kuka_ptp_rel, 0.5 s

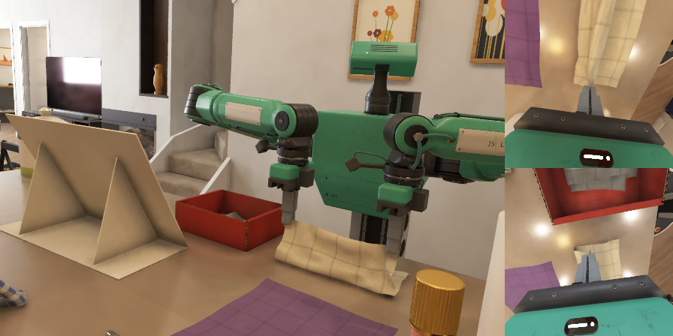R joints 106 16 -96 91 -75 88 -16, 571 9 1005, 1 0 -100, -100 0 -1, 2. L joints 108 47 -98 104 102 -92 -35, 573 235 1005, 0 0 -100, -100 1 0, 2. Torso joints 552. Base. Camera 1329 427 1286, -81 -55 -20, -57 82 6

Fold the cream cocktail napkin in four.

R: PTP_REL {A1 -0.17, A2 1.34, A3 -1.46, A4 4.80, A5 -0.56, A6 -2.32, A7 3.00}
R: GRIP(0.0)
L: PTP_REL {A1 -1.15, A2 1.48, A3 -0.32, A4 4.48, A5 -1.18, A6 1.47, A7 2.88}
L: GRIP(0.0)
